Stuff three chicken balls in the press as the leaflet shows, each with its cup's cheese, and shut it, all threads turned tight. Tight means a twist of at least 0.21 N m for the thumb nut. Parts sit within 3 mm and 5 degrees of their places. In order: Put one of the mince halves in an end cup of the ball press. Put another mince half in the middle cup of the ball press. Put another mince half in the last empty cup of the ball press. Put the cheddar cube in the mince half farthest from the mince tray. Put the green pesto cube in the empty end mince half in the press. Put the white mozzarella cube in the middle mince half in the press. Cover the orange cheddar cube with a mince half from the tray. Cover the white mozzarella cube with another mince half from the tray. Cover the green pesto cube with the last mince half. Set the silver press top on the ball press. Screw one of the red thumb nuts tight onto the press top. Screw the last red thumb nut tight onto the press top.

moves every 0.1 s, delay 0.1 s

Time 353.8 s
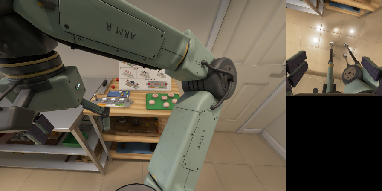C537 R463552288500600500599500517120e542531310

hold
B503502498
B511505495
B523510489
B534516484
B543520479
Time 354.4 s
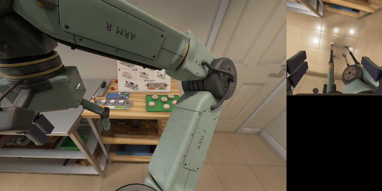C537 R463552288500600501599500517120e541531310

B550523476
B554525474
B559527472
B558526472
B556525473
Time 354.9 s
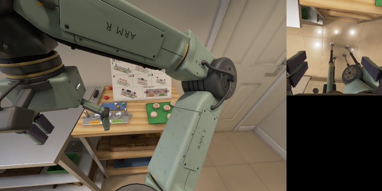C537 R463552288500600500599500517120e543531307

B552523474
B546521478
B538518481
B528513486
B517508492
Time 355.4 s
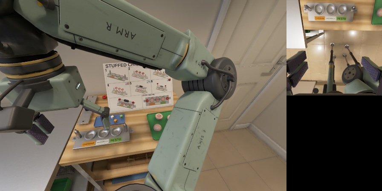C537 R463553288500600500599500517120e542531309

hold
hold
hold
hold
hold
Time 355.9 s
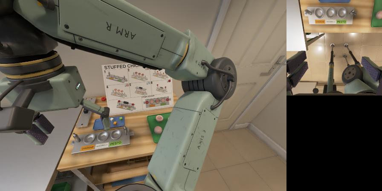C537 R463552288500600500599500517120e542531310

hold
R501501501500501500460
R505504507500505500460
R510509515500510500460
R517516525500516500460
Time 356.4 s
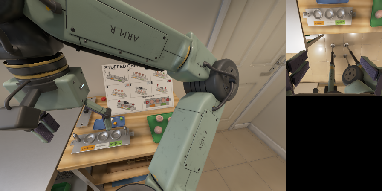C537 R465554291500600500600500509109e545533309

R523521534500521500460
R527524538500524500460e533521485
R528524537500524500460e531519483
R528524536500523500500e528519483
R528525536501523500500e527510474
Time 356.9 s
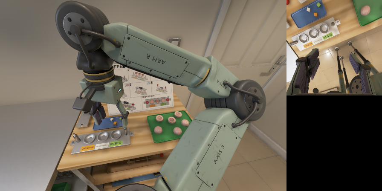C537 R479567310500600499595500468064e561544302

R530526536501524500500e526502467
R532525535501524500500e522504471
R531525534501524500500
R532527534501524499500
R534527533501524499500
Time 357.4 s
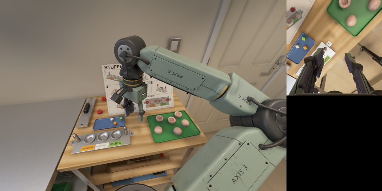C537 R494580327499600499574500433052e571547290

R535526531501524500500
R535527530501524500500
R536527529501524500500
R537527526501524500500
R536525523501522499500
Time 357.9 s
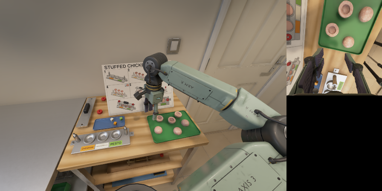C537 R516596344499600499534500406052e578555282

R529520518501517499500
R519513511501510499500
R510507506
R503502502500501500500
hold
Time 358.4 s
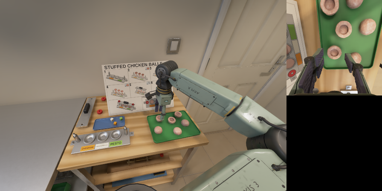C537 R525603350500600500517500401052e580558280

hold
R500505500
R499511500
R499514500
R499513500
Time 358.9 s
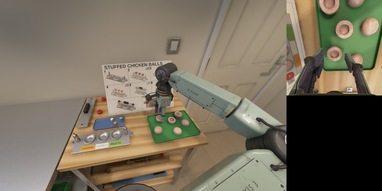C537 R525606350500600500517500401052e580559280

R500509500
R501504500
hold
R500501500
R500501500500500500487
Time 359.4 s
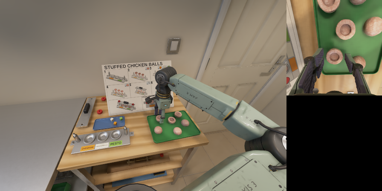C537 R525609350500600500517500401052e581561280

R500500500
hold
hold
hold
hold
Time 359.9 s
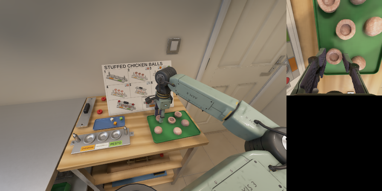C537 R525609350500600500517500401040e581561280

R500496500
R500489500
R500484500
R500482500
R499487500
R500494500
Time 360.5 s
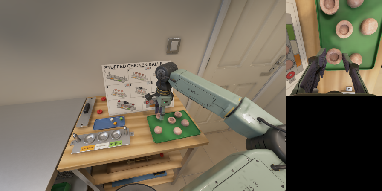C537 R525602350500600500517500401040e580558280

hold
hold
hold
R496491499
R491482497
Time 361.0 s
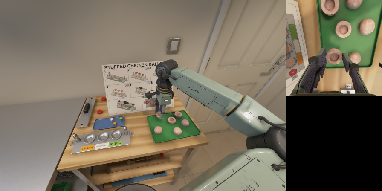C537 R524600349500600500517500401040e579557280

R478478492e492482505
R464479488
R455482485
R451488483
R450493482
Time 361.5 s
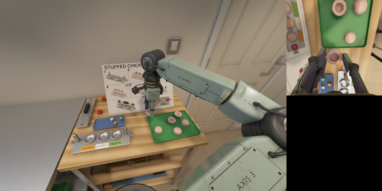C537 R508590344500600500517500401040e575549284

R449496482
R450498483e479492527
R448499483e476499533
R449500483e473498533
R450501483e470502535
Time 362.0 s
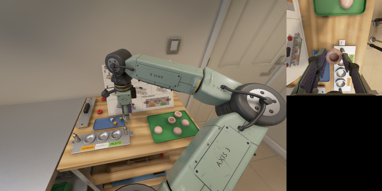C537 R477589333501600500517500401040e560542301

R449502482e466500534
R449504482e462503535
R451505483e460505533
R450509483e457504530
R454515485e458511529
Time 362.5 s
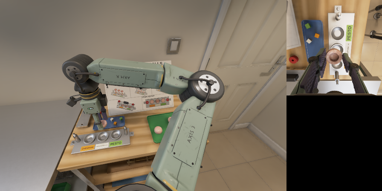C537 R450591324501600500517500401040e539543320

R459520486e461514525
R474522491e476511515
R487520496
R497512499
R500505500
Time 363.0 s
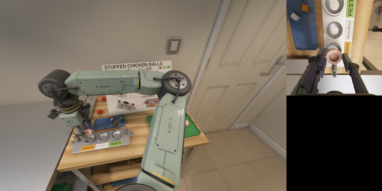C537 R437601319500600500517500401040e527549328

hold
hold
R500505500
R500511500
R500513500
R500512500
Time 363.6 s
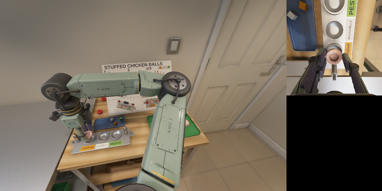C537 R437605319500600500517500401040e527550328

R500507500
R500503500500500500509
R500501500
hold
hold
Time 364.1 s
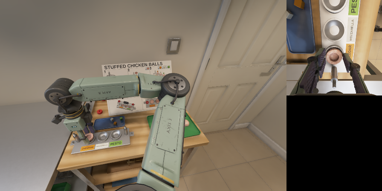C537 R437607319500600500517500401046e527551328

hold
hold
R501490500
R504480501500500500503
R517474505
R532474509
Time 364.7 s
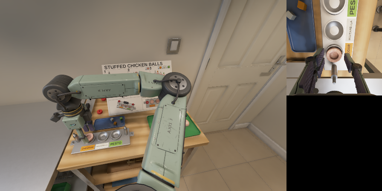C537 R438603319500600500517500401049e528549328

R543479511
R550486513
R553492514
R554495514
R555497514500501499500e543502463
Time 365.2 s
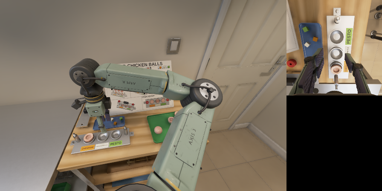C537 R464593326499600500517500401052e554554314

R554499514e540497459
R554500514e535494456
R555501515e531501459
R554500514e526500460
R554500514e522498460
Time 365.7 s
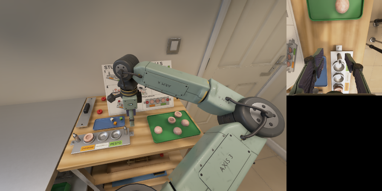C537 R494592334499600500516500401052e573553291

R554501514e518501465
R555502515e514496465
R553504514e511498470
R554506514e511508476
R551511514e510512481
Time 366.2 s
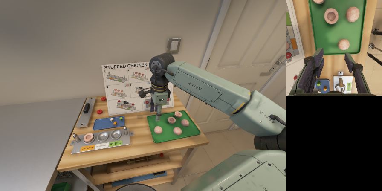C537 R523594342500600500516500401052e581554274

R546516513e505500481
R533519509e503497485
R518518505
R506511502
R501504501
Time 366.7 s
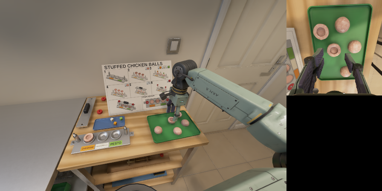C537 R542602346500600500516500401052e583556268

hold
hold
R499506500
R499512500
R500515500
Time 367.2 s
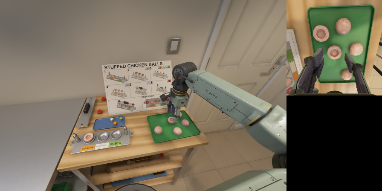C537 R541604347500600500516500401052e583557268

R500514500
R500509500
R500504500
hold
hold
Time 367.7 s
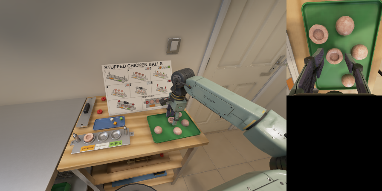C537 R541609347500600500516500401052e584559268

R500500500500500500487
hold
hold
hold
hold
hold
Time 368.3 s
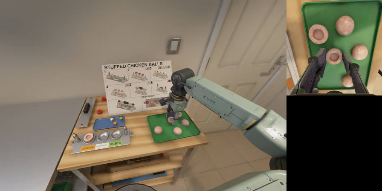C537 R541609347500600500516500401040e584559268

R500496500
R500489500
R500484500
R500483500
R500487500
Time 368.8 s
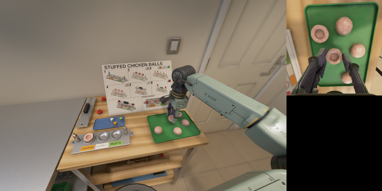C537 R541605347500600500516500401040e583557268

hold
hold
R500500500
hold
R499494500
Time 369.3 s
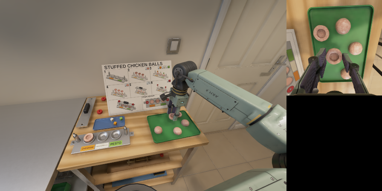C537 R541602346500600500516500401040e583556268

R497485499
R487477497
R474473493
R461476489
R452485487
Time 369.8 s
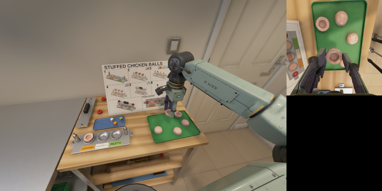C537 R531590344500600500516500401040e580549270

R447493486
R446498485
R446500484e489498527
R445500485e487499531
R446500486e482494531
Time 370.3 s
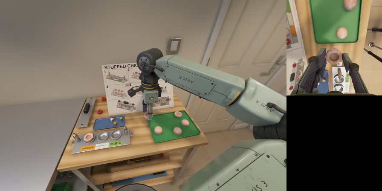C537 R504588336501600500516500401040e575544279

R446500485e480499536
R445500484e476501540
R445501485e471504544
R447502486e468501541
R446505485e463505542
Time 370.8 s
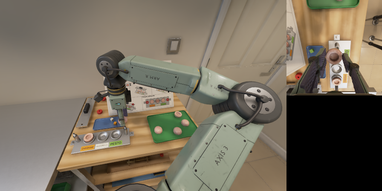C537 R475589328501600500516500401040e562543300

R451513487e463505536
R457523489e466506530
R469530491e475518527
R483534495e488526521
R494530499
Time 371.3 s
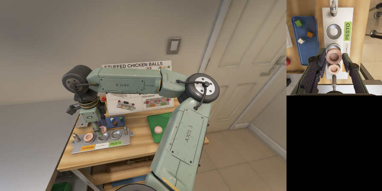C537 R453601322501600500516500401040e542549321

R499521500
R500510500
R501504501
R501502501500500500509
R500500500
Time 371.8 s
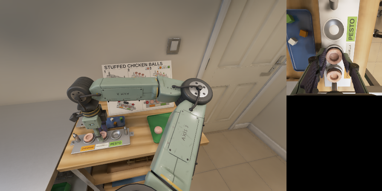C537 R452608322500600500516500401041e542552322

hold
R500500500
hold
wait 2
R501490500
R503480501500501500503
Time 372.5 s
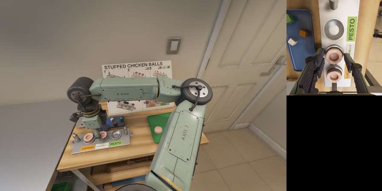C537 R452607322500600500516500401049e542552321

R510473504500502500500
R521471507500503500500
R533476512500503500500
R543485515500503500500
R549492517500503500500
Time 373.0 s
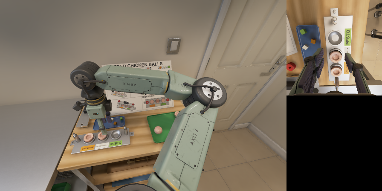C537 R463594326500600500512500401052e554550313

R550497518500503500500
R548500517500503499500e531501466
R548501517500504499500e528497464
R549500517500504499500e524494463
R550500518500503500500e520494464
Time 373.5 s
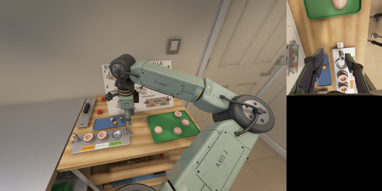C537 R490592335499600500505500400052e571553295

R550500518500503499500e518500469
R549500517500503499500
R550500517500503499500e512501475
R549500517501503500500e508492474
R549500517501504499500e507496479
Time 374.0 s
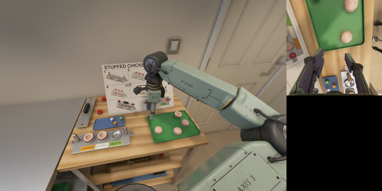C537 R517592344500600500500500400052e578552279

R549501518500504499500e506503487
R550503518500503500500
R549505518500503500500
R544512516500503499500e503502493
R537518514501503499500e501495492
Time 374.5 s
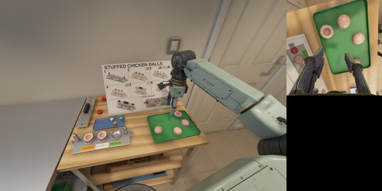C537 R544594354499600499493499400052e581555274

R525520509501503499500
R512519504
R503512502
hold
R499500500
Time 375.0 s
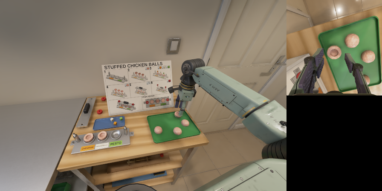C537 R553602357500600500490500400052e582556273

hold
R500501500
R500506500
R499511500
R499514500
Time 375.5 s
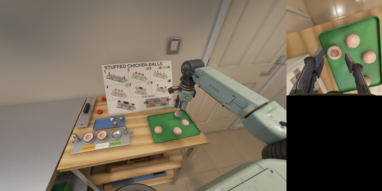C537 R553604357500600500490500400052e582557273

R499514500
R500509500
R500504500
hold
hold
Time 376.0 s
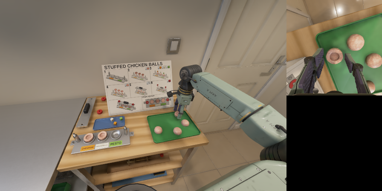C537 R553609357500600500490500400052e583559273

R500500500500500500487
hold
hold
hold
R500499500
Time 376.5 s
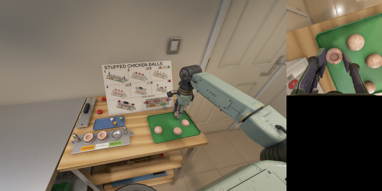C537 R553609357500600500490500401041e583559273

R500493500
R500486500
R500483500
R500484500
R500490500
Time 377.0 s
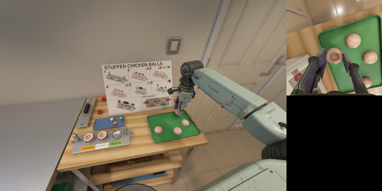C537 R553603357500600500490500401040e582556273

hold
hold
hold
R500490500500499500500
R497479499
R490469496500498500500
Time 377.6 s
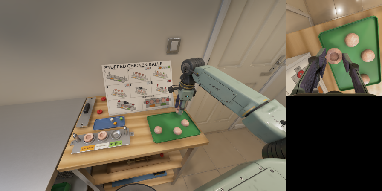C537 R553600357500600500491500400040e581555273

R481467492500496500500
R468475488500496500500
R458488484500497500500
R453496482499497500500
R450499481499496500500
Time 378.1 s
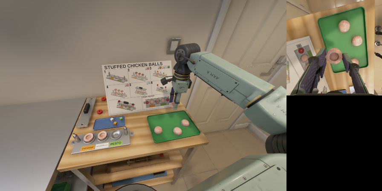C537 R537586351500600501497501400040e578547274

R448500480500496500500
R448500480500497501500e491489509
R449501481499497501500e492497518
R448500480499496501500e491504526
R447500480500496501500e488499526
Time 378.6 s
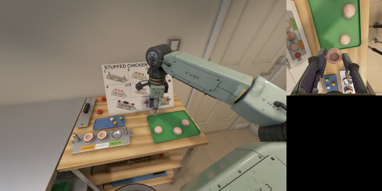C537 R512586342501600500503500400040e575543279

R447500480500497501500
R448500480499497501500e480495530
R449501481499496501500e478502536
R452504482500496501500e476501534
R456509484500497500500e476507536
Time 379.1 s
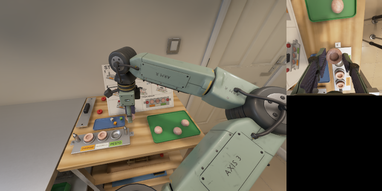C537 R481587330500600500511500401040e562541298

R466522487500497500500e481513531
R476536491499497501500
R488538496500497501500
R495534498
R499524500
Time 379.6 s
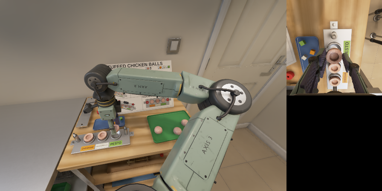C537 R468600324501600500516500401040e556547309

R500514500
R500506500
R501503500500500500509
hold
hold
